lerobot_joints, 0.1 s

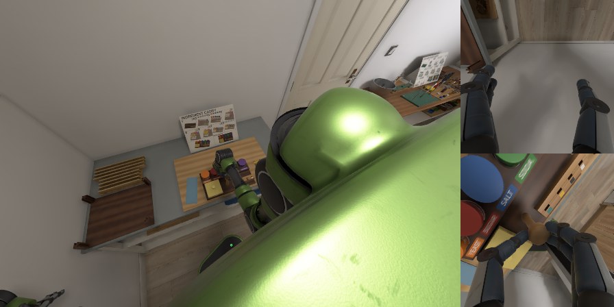R joints 20 -3 94 14 -76 137, 411 -343 133, -32 -12 -94, -87 -34 34, 24, tips 0 -21 144, 12 20 147, -12 21 146. L joints 35 10 96 -39 -111 -75, 407 530 242, 11 8 -99, -86 50 -6, 126, tips 0 75 145, 12 -74 147, -12 -74 147. Torso joints 835. Base. Head -45 55. Camera 85 -50 1030, 40 -40 -82, -70 -71 0
{"right_j1.pos": 19.6, "right_j2.pos": -3.2, "right_j3.pos": 94.0, "right_j4.pos": 13.7, "right_j5.pos": -75.9, "right_j6.pos": 137.5, "right_grip.pos": 19, "right_thumb_x.pos": 0.0, "right_thumb_y.pos": -20.9, "right_thumb_z.pos": 144.4, "right_index_x.pos": 11.5, "right_index_y.pos": 20.3, "right_index_z.pos": 146.6, "right_middle_x.pos": -11.5, "right_middle_y.pos": 20.7, "right_middle_z.pos": 146.3, "left_j1.pos": 35.3, "left_j2.pos": 9.9, "left_j3.pos": 95.5, "left_j4.pos": -38.8, "left_j5.pos": -111.5, "left_j6.pos": -75.3, "left_grip.pos": 100, "left_thumb_x.pos": 0.0, "left_thumb_y.pos": 75.2, "left_thumb_z.pos": 145.4, "left_index_x.pos": 11.5, "left_index_y.pos": -74.1, "left_index_z.pos": 146.5, "left_middle_x.pos": -11.5, "left_middle_y.pos": -74.1, "left_middle_z.pos": 146.5, "t1.pos": 834.9, "forward.pos": 0.0, "left.pos": 0.0, "turn_left.pos": 0.0, "pan.pos": -44.7, "tilt.pos": 55.2}

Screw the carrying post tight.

{"right_j1.pos": 20.2, "right_j2.pos": -2.9, "right_j3.pos": 93.6, "right_j4.pos": 7.9, "right_j5.pos": -72.5, "right_j6.pos": 156.6, "right_grip.pos": 7, "right_thumb_x.pos": 0.0, "right_thumb_y.pos": 0.6, "right_thumb_z.pos": 135.3, "right_index_x.pos": 11.5, "right_index_y.pos": 2.1, "right_index_z.pos": 139.7, "right_middle_x.pos": -11.5, "right_middle_y.pos": 2.8, "right_middle_z.pos": 139.2, "left_j1.pos": 35.3, "left_j2.pos": 9.9, "left_j3.pos": 95.6, "left_j4.pos": -38.8, "left_j5.pos": -111.4, "left_j6.pos": -75.3, "left_grip.pos": 100, "left_thumb_x.pos": 0.0, "left_thumb_y.pos": 75.2, "left_thumb_z.pos": 145.4, "left_index_x.pos": 11.5, "left_index_y.pos": -74.1, "left_index_z.pos": 146.5, "left_middle_x.pos": -11.5, "left_middle_y.pos": -74.1, "left_middle_z.pos": 146.5, "t1.pos": 834.9, "forward.pos": 0.0, "left.pos": 0.0, "turn_left.pos": 0.0, "pan.pos": -44.7, "tilt.pos": 55.2}
